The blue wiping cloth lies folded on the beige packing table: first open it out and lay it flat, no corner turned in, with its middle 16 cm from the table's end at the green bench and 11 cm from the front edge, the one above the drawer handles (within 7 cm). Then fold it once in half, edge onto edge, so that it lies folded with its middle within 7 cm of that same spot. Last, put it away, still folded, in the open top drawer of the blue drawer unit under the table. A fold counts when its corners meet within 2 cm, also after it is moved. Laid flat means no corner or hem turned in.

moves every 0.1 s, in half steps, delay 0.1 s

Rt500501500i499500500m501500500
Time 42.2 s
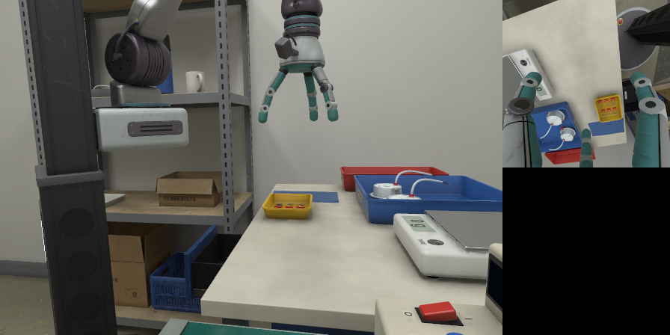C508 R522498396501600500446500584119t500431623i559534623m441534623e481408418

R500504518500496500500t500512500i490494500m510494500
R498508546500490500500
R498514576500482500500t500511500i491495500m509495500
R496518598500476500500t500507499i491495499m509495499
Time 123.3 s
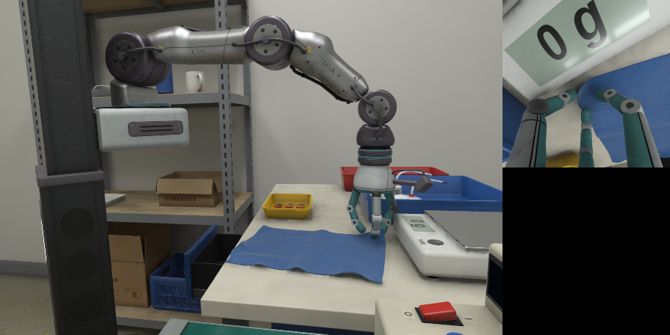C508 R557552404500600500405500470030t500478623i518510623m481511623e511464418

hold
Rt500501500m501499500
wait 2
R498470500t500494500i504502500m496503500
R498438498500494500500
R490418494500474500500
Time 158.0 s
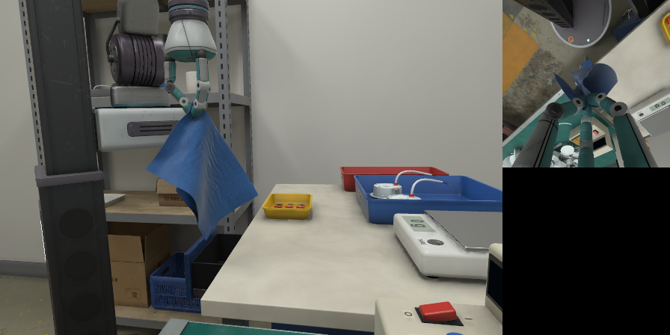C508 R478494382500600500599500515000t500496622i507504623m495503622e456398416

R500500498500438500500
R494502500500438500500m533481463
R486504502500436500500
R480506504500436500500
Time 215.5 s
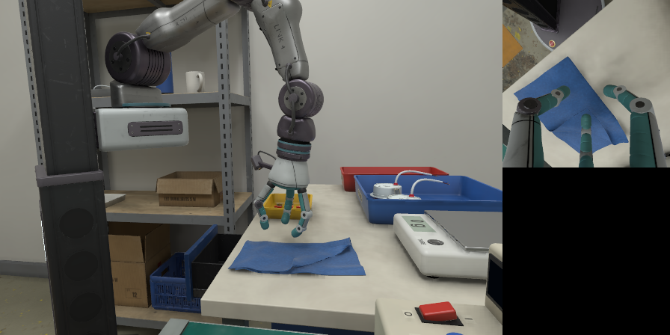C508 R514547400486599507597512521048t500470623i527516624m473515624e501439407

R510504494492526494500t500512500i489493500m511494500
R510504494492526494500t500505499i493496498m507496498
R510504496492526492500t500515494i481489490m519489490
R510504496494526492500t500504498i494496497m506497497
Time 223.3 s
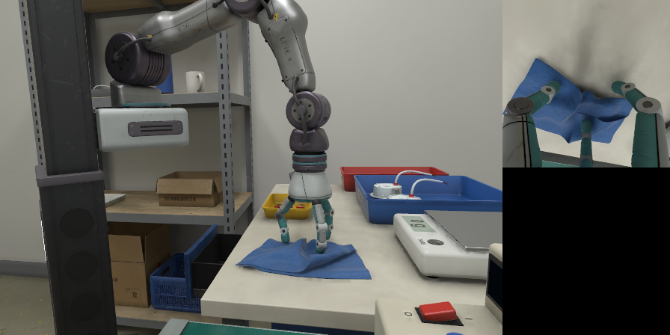C508 R526553395501600499594499465076t500455623i539522624m461522624e503445407

hold
R500480500t500510500i491495500m509495500
R500464500500502500500t500509499i490494499m510494499
R500462496500512500500t500504500i497499500m503498500
R500474492500524500500t500502500i498499500m502499500
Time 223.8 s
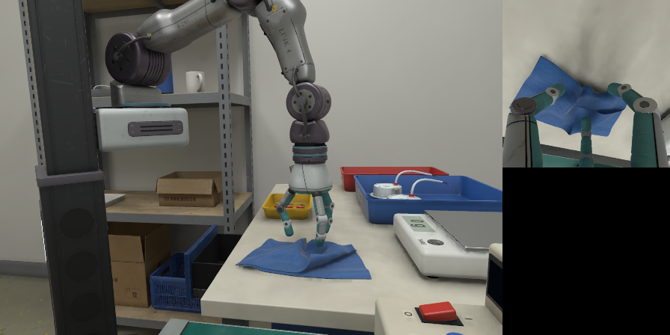C508 R526548395501600499593499464060t500463623i532518623m468518623e502442407

R500488486500532500500t500514497i484491495m516491495
R500498486500534500500t500503500i497498500m503498500
R500502486500534502500t500510498i488493497m512493497
R500500490500530502500t500495502i506504502m494504502
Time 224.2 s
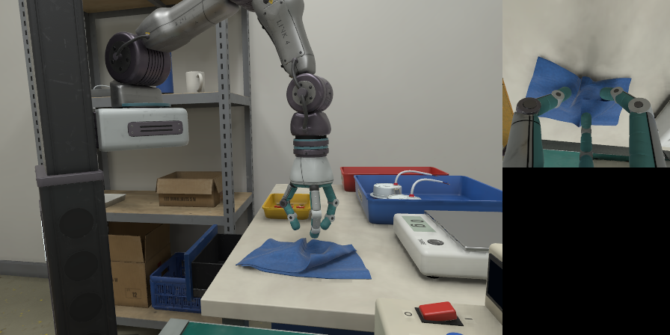C508 R526546392501600499583499444045t500470622i525514622m475514622e501439406

R502500492500518500500t500496501
R500500498
hold
hold
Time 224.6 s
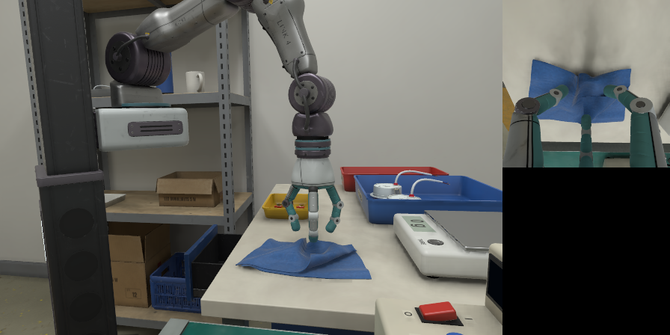C508 R526547391501600500576499435055t500466623i529517623m471517623e501440405

R502514498500498500500
R504528494500496500500
R504534494500494500500
R502530496
R502524498
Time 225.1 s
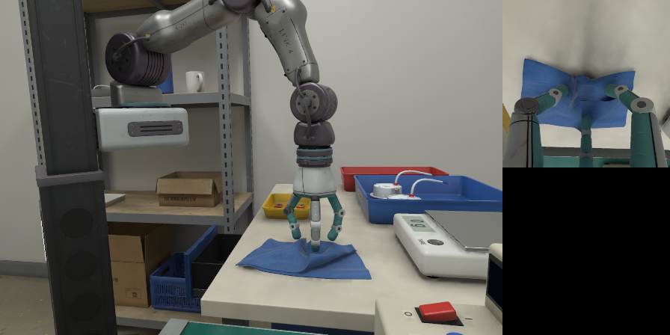C508 R527552390500600500578500438055t500466623i530517623m470517623e502446404

R500518500
R500510500
hold
hold
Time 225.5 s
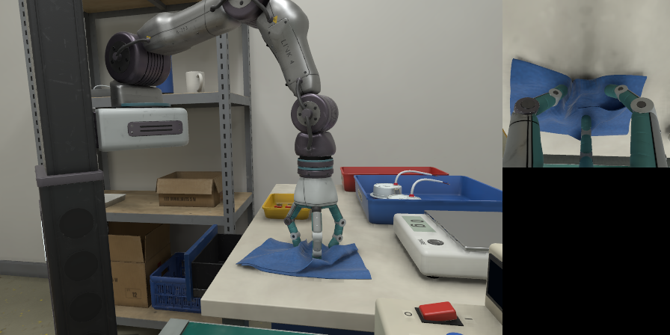C508 R527554389501600500578499438055t500466623i530517623m470517623e503448403

hold
Rt500487499i511506499m488507500
Rt500471498i525514498m475515499
Rt500462497i537522495m463522496
Rt500475499i536521492m461522492
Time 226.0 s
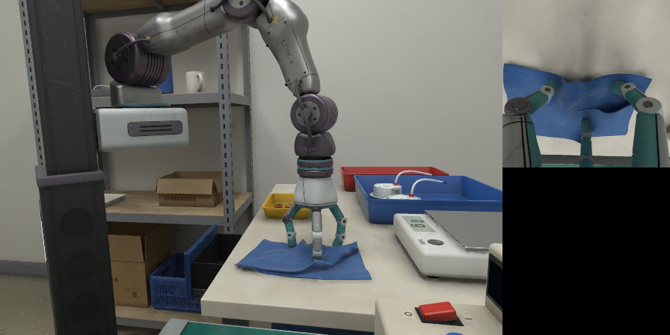C508 R527554389501600499578499438101t500441623i550529623m453527624e503448403

Rt500490500i514508497m471517489
R500500500i498499501m486508492
Ri491495505m506496504
Rt500501501m513492508
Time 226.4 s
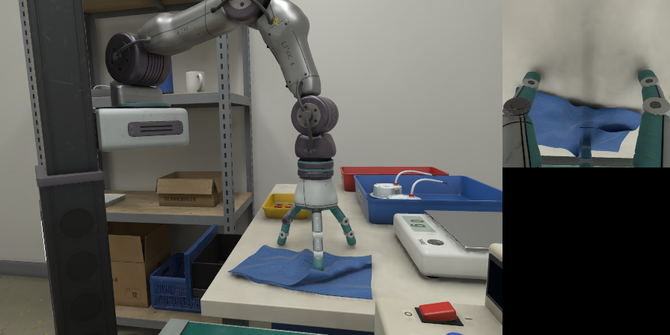C508 R527555389501600500578499438119t500430623i563536621m426543615e503448403

Ri497498502m514492508
hold
hold
Rm504498502
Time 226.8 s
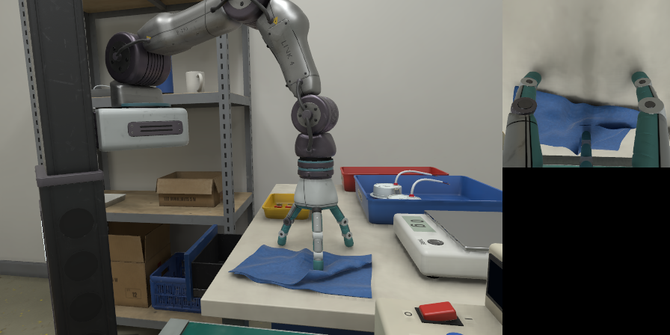C508 R527555389501600500578499438119t500431623i560535623m438536622e503448403

R498496502m504498502
R498488502
R500476500m504498502
R500460500m501500500
R500460500m499500500
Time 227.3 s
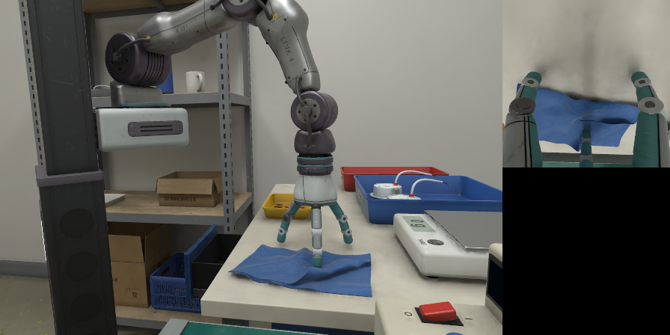C508 R527553389501600500578499438119t500431623i560535623m441534624e502446404

hold
hold
hold
R498484490498496496500t500505500i494497500m505497500
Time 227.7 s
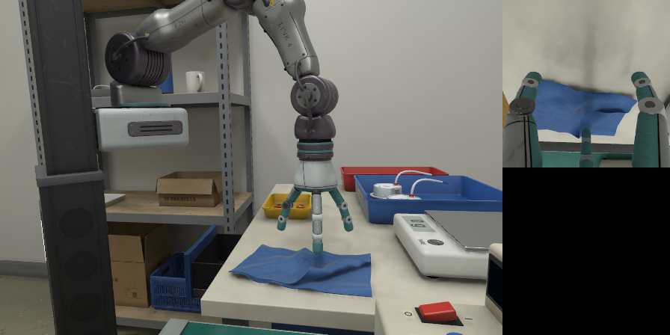C508 R527548389501600500578499438119t500431623i560535623m441534624e501442404

R496470476494494490500t500512500i489494500m510494500
R490474458488490484500
R488490442484488478500t500509499i491495499m508495499
R486502434480486476500t500506499i491495499m508495499
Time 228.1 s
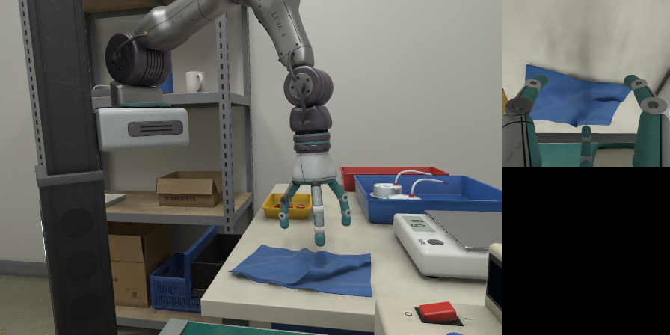C508 R526544385507600496580492441104t500441624i551529624m449529624e498438403

R486506434476486478500t500506500i492495500m508495500
R486506436476488480500t500506500i495497500m504498500
R486506438474488482500t500505500i499499500m501500500
R488504448478492486500t500504501i488493500m512493500
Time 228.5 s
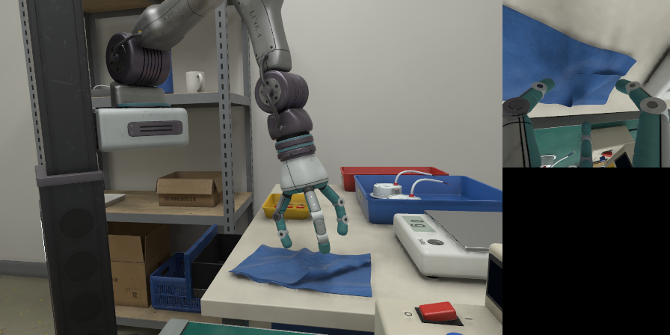C508 R524544371523596482583471452086t500449623i542524623m457525623e493438396

R492504462484494490500t500499500i499499500m502499500
R494502480t500501500i499499500
R496500494496498498500i504503500
Rt500502500
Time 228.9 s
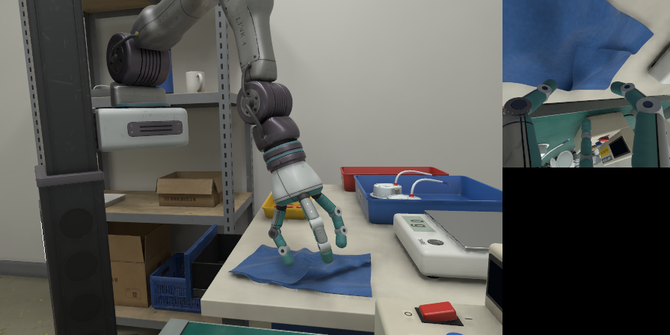C508 R522545363530591472582460460078t500451624i538522623m462522624e491440392

hold
Rt500501500
hold
R506506498
R514516496
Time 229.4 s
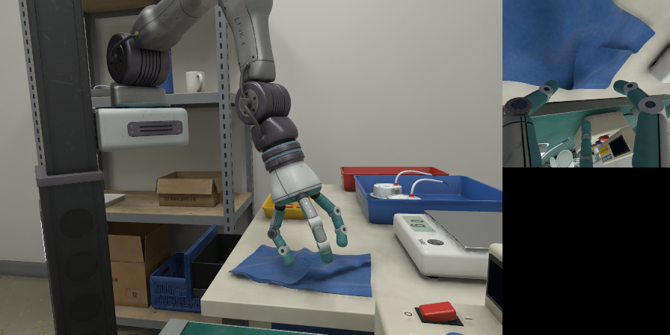C508 R523545362531591471582459460080t500453623i540523623m460523623e491440392

R520522494
R524518494
R526510494
R526504496500500498500
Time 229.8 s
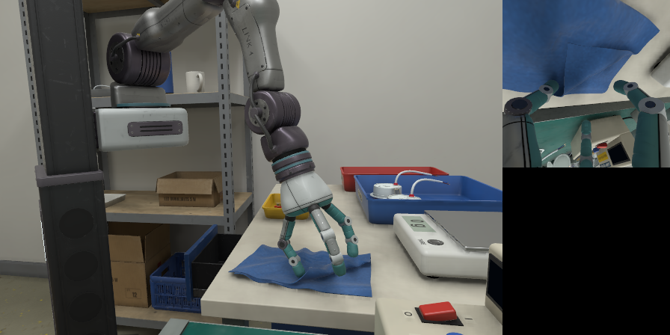C508 R527549361531591472582459461080t500453623i540523623m460523623e493444392

R524498500
R522494502502500500500
R520488504502500500500
R518486506
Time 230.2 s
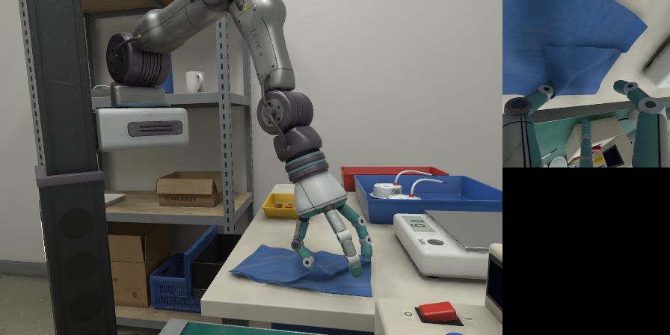C508 R531548361531591473582460460080t500453623i540523623m460523623e494446393

R514488506500500498500
hold
R502496502
hold
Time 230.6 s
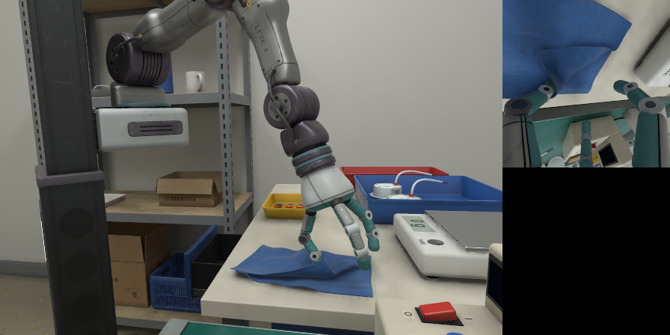C508 R534546361532591473582459460080t500453623i540523623m460523623e495444394

hold
R500500502
hold
hold
R500500502
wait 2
R500498502
R500498504
R504498512
R508498520502500498500
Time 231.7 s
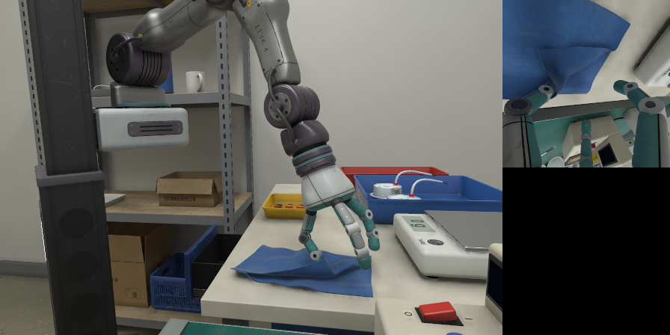C508 R534546362532591473582459460080t500453623i540523623m460523623e495444394

R510496524
R512492522
R512488520502498500500
R512486518
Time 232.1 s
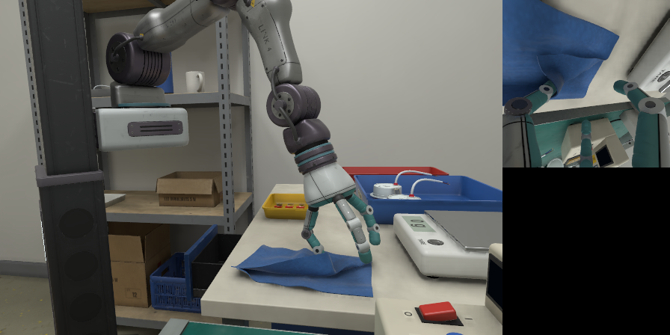C508 R536546365533591474581458460080t500453623i540523623m460523623e496443396

R508490514
R504496506500500498500
hold
hold
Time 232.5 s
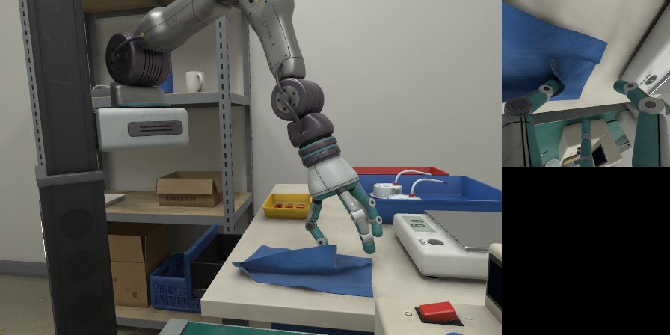C508 R538544368534591475582459460080t500453623i540523623m460523623e497442398

hold
R500500502
R504502508
R512506512502500500500
R520506504
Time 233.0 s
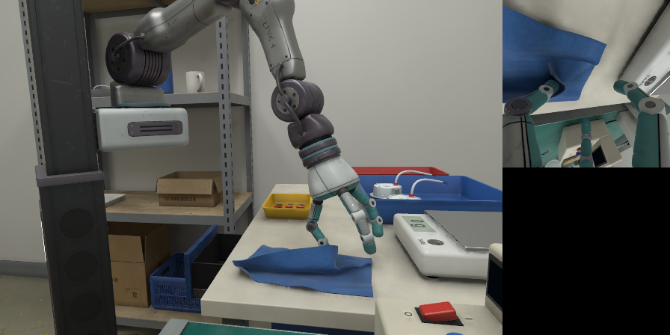C508 R538544368534591475582458460080t500453623i540523623m460523623e497442398

R524502492
R524500484
R524498480
R520500476
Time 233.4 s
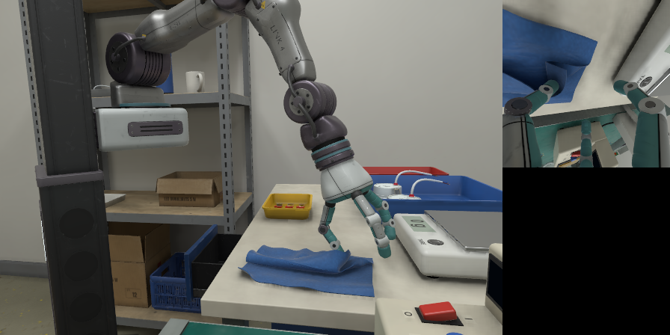C508 R543545367534591476582459460080t500453623i540523623m460523623e498445398

R516500472498500500500
R512500470
R510500474498500500500
R504500484
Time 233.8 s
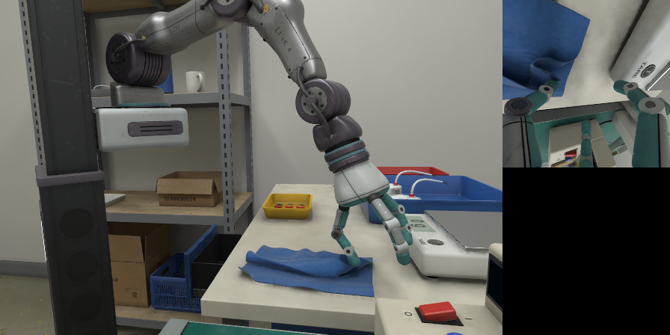C508 R546545361534591475582459460080t500453623i540523623m460523623e498448397

hold
hold
hold
hold
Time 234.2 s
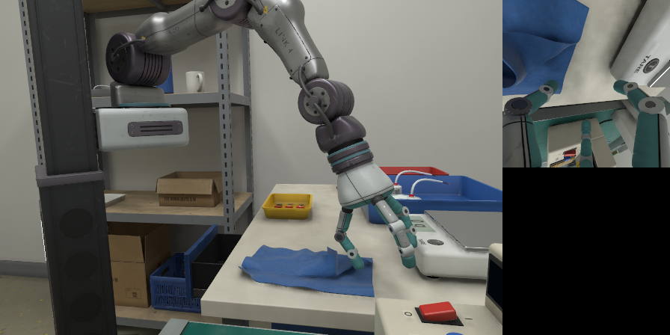C508 R547545359534591475582459460080t500453623i540523623m460523623e498450396

hold
R498474504502498502500t500506500i495497500m505497500
R494452508502496506500t500512500i490494500m510494500
R488454516506492512500i490494500
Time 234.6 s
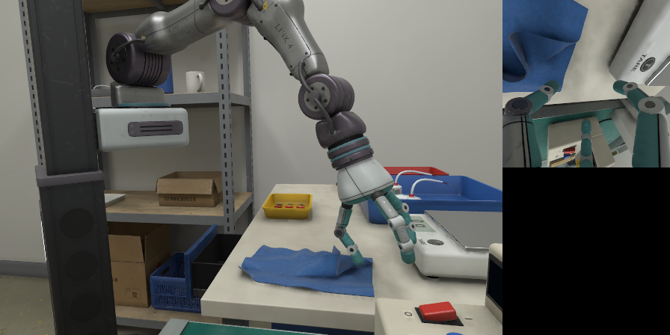C508 R546541360532591476583460461071t500458623i537521623m463521624e497446397

R480476522510490518500t500511500i490494500m510494500
R478494526512486522500t500512500i490494500m511494500
R478506528512486524500t500505499i494497499m506496499
R478510528512486522500t500516495i481489493m520489493
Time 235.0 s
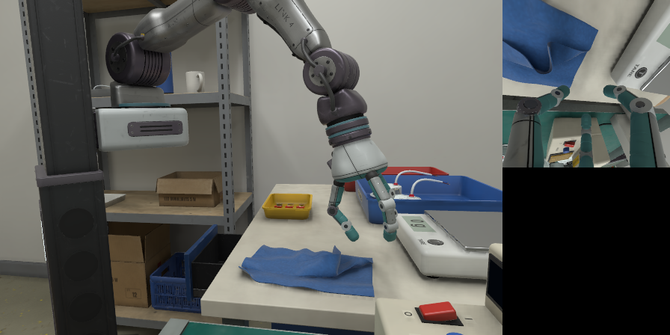C508 R542538364522596484590473465047t500470624i527515623m473515624e497443397

R478508528512486522500t500505499i495497499m505497499
R478508528512484522500t500514496i484491494m516491494
R478508528512484520500t500495502i506503503m494504503
R480508524512488518500t500495502
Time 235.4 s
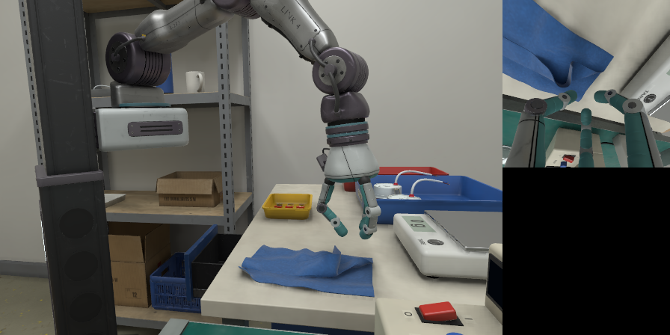C508 R538540370509599494596490473021t500481620i514508620m486508620e498445398

R482506520510490516500
R488504512506494510500
hold
hold
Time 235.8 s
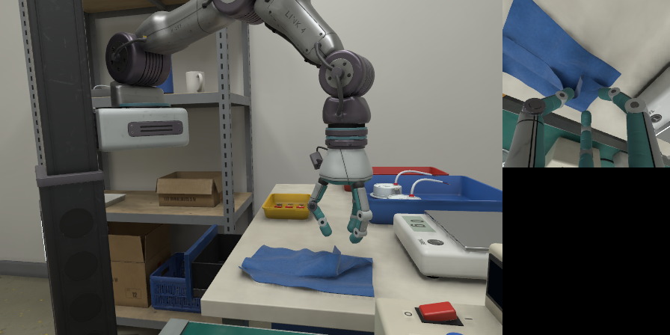C508 R535541373500600500598500479038t500474623i522513623m478513623e499447398

R500500502500500500500
R500502502
R498518500
R496534500
R494544500
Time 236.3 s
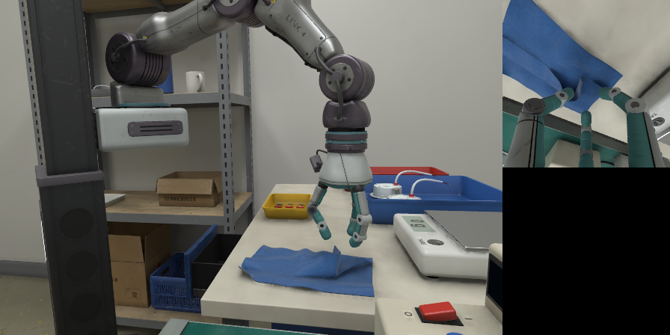C508 R534545373500600500598500479038t500474623i522513623m478513623e500450398

R496540500
R496526500
hold
hold
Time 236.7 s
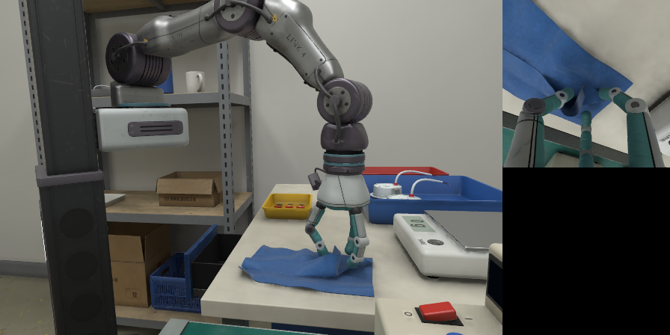C508 R534551373500600500598500479038t500474623i522513623m478513623e500454397

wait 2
Rt500505500i496498500m505497500
hold
Rt500505500i496498500
Rt500505500i496498500m505497500
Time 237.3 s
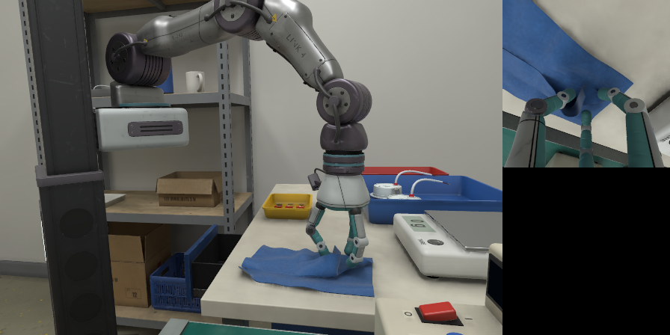C508 R534551373500600500598500479032t500478623i520512623m480511623e500454397

Rt500505500i496498500m505497500
Rt500505500i496498500
Rt500505500i496498500m505497500
Rt500505500i496498500m505497500
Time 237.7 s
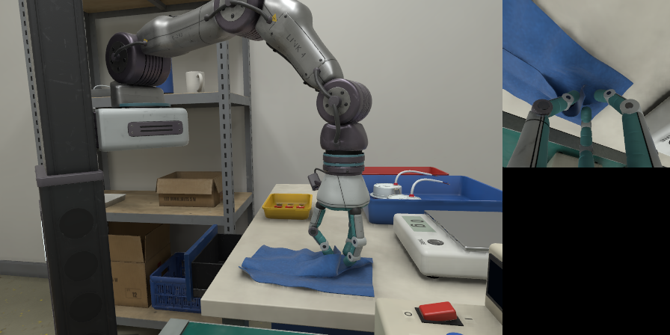C508 R534551373500600500598500479021t500483623i516509623m486508623e500454397

Rt500505500i496498500m505497500
Rt500505500i496498500m505497500
Rt500505500i496498500m505497500
Rt500505500i496497500m505497500
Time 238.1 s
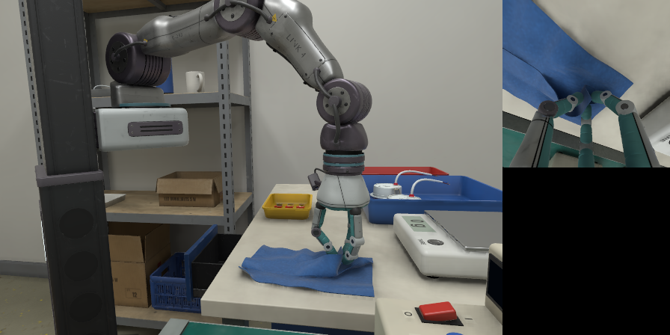C508 R534551373500600500598500479010t500489623i512507623m491505624e500454397

Rt500505500i496497500m505497499
Rt500505500i495497500m506497499
Rt500506499m507496500
Rt500502499i495497500m508495501
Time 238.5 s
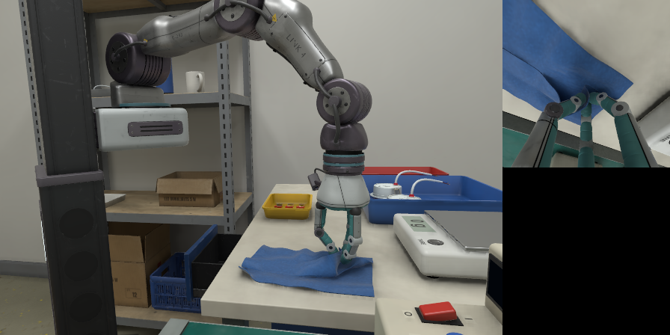C508 R534551373500600500598500479002t500493625i508504624m493504625e500454397

Ri494497499m507496500
Ri494496499m504498496
Ri492496501
Rt500516491i483490489m521488486
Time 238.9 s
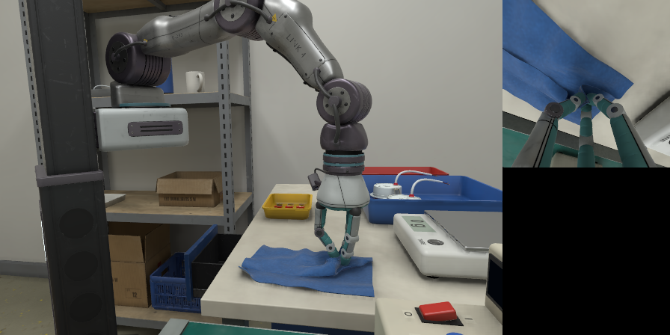C508 R534551373500600500598500479000t500491625i505503625m495503628e500454397

Rt500527482i472484471m535480472
Rt500535472i465480452m543475456
Ri465480453
Ri465480456m541476452
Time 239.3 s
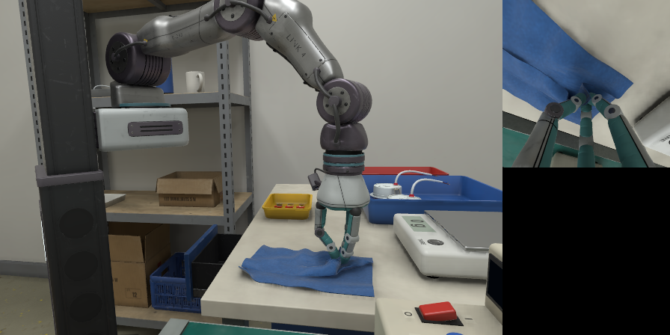C508 R533551373500600500598501479000t500493624i505503625m498501627e500454397

Ri467481460m542476451
Ri468481462
hold
hold
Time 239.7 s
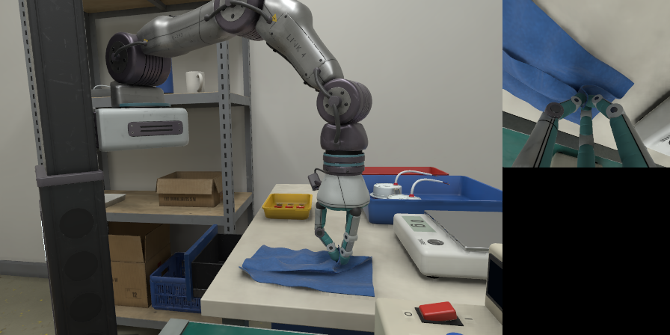C508 R534551373500600500598500479000t500492625i503502622m498501627e500454397

hold
R504486498500510500500
R508472494500522500500
R510460488500532500500
R510458486500538500500
R508468482500540500500
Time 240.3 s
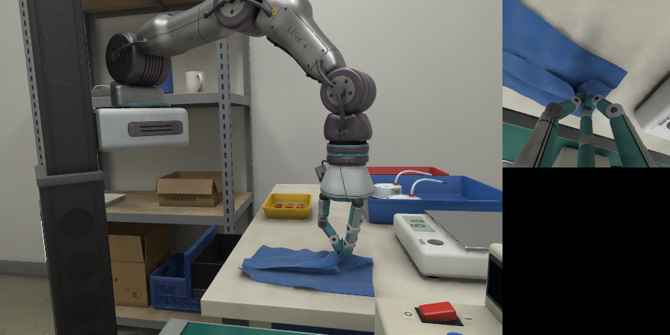C508 R535546372500600500594500466000t500492625i503502622m498501627e500452397

R508482478500542500500
R504496474500542500500
R502504472500542500500
R502506472500540500500
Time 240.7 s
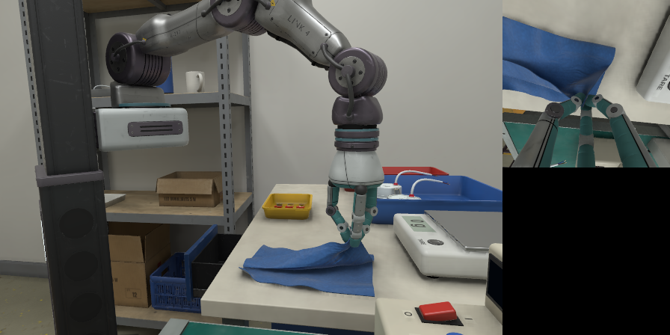C508 R537542367500600500580500440000t500492625i503502622m498501627e499453396

R502506474498538500500
R502506480498532498500
R500504486498524500500
R500502492500514500500
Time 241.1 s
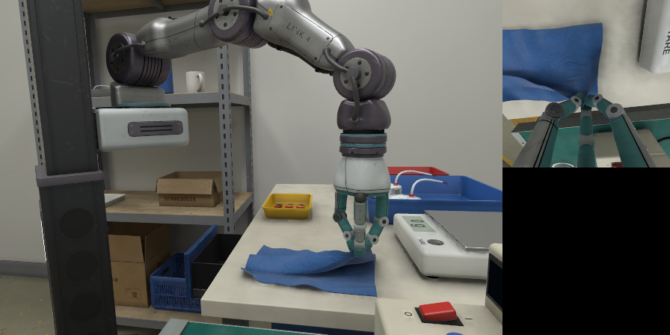C508 R537543362500600500562500421000t500492625i503502622m498501627e498459393

hold
hold
R500498502
hold
hold
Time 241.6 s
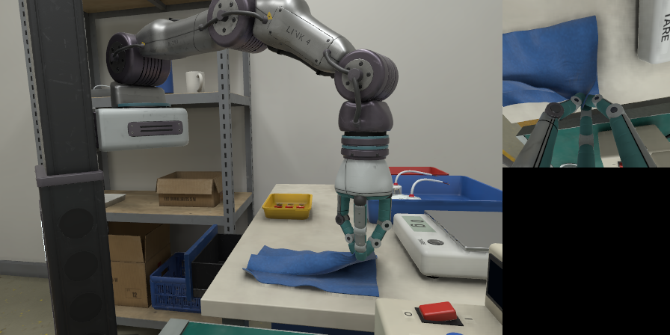C508 R537544361500600500557500418000t500492625i503502622m498501627e498460393

hold
R500496502
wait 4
R502510494500502500500
R504520486498506498500
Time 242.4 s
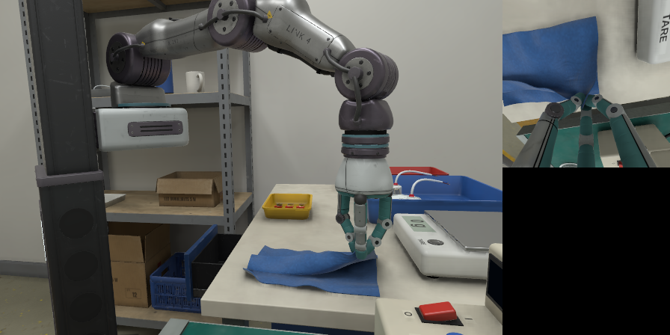C508 R537543361500600500557500418000t500492625i503502622m498501627e498460393

R504526482498508498500
R504524484498506498500
R504524488498504496500
R504524492496504496500
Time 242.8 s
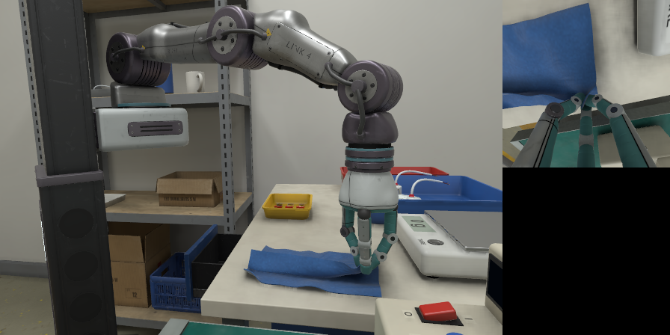C508 R538548357501600499553499415000t500492625i503502622m498501627e497470392

R502522494496504496500
R502520494496502496500
R500512496
R500506500
